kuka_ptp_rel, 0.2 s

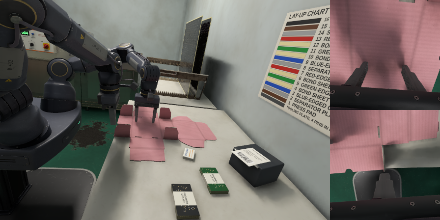R joints 23 31 59 122 -54 63 68, 360 -106 71, 10 0 -99, 1 -100 0, 0. L joints 11 64 60 88 -69 82 -24, 488 28 25, 0 1 -100, -100 0 0, 70. Torso joints 345. Base. Camera 447 -727 392, 16 91 -37, 98 -11 14

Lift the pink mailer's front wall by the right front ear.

R: PTP_REL {A1 -0.02, A2 0.60, A3 -0.71, A4 -0.34, A5 -0.67, A6 -0.24, A7 -0.23}
L: PTP_REL {A1 0.37, A2 0.94, A3 -1.24, A4 0.86, A5 -1.29, A6 -1.95, A7 0.52}
